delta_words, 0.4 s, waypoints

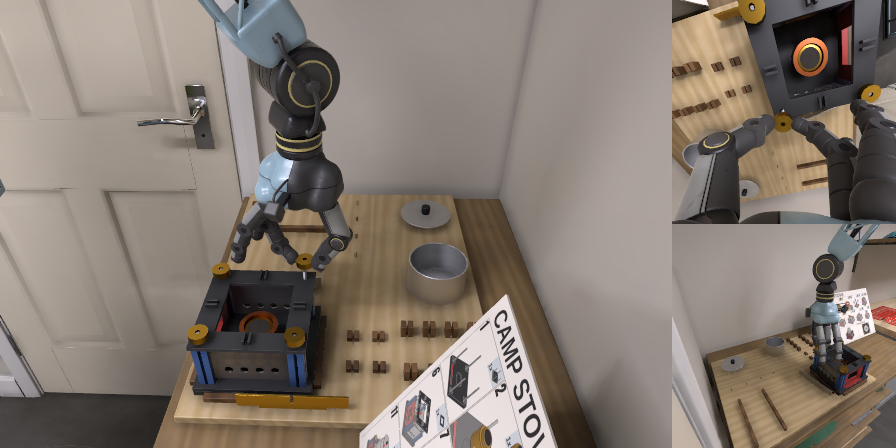R -59 480 595, -3 100 1, -94 -3 35, 21, tips 0 -24 176, 30 95 176, 0 20 178, -30 95 176. Base. Camera 634, -1 58 81, 100 2 0

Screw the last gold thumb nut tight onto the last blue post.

R left 1 down 2 near 3 close 15t500509497i500500500m500485495r500500500 B500500500
